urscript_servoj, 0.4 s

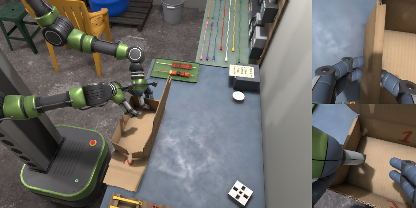R joints -27 3 86 44 -56 70, 540 70 863, 56 20 -80, 31 -95 -2, 86, tips 0 -54 145, 12 50 146, -12 50 147. L joints 1 10 72 51 -73 67, 582 125 805, 32 -14 -94, -7 -99 12, 4, tips 0 15 144, 12 -7 145, -12 -7 145. Torso joints 714. Base. Camera 797 -524 1684, -16 59 -79, 97 22 -4
servoj([-0.4647, 0.0530, 1.5020, 0.7747, -0.9815, 1.2283]) # right
rq_move(80) # right
set_thumb([0.000, -0.054, 0.145]) # right
set_index([0.012, 0.050, 0.146]) # right
set_middle([-0.012, 0.050, 0.147]) # right
servoj([0.0123, 0.1725, 1.2484, 0.8910, -1.2774, 1.1763]) # left
rq_move(246) # left
set_thumb([0.000, 0.015, 0.144]) # left
set_index([0.012, -0.007, 0.145]) # left
set_middle([-0.012, -0.007, 0.145]) # left
set_torso([0.714])
set_base([0.000, 0.000, 0.0000])

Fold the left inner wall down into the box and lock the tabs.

servoj([-0.4740, 0.0668, 1.4375, 0.7565, -0.9549, 1.2134]) # right
rq_move(112) # right
set_thumb([0.000, -0.049, 0.146]) # right
servoj([0.0126, 0.1794, 1.2315, 0.8937, -1.2758, 1.1709]) # left
rq_move(255) # left
set_thumb([0.000, 0.003, 0.140]) # left
set_index([0.012, 0.001, 0.142]) # left
set_middle([-0.012, 0.005, 0.139]) # left
set_torso([0.713])
set_base([0.000, 0.000, 0.0002])
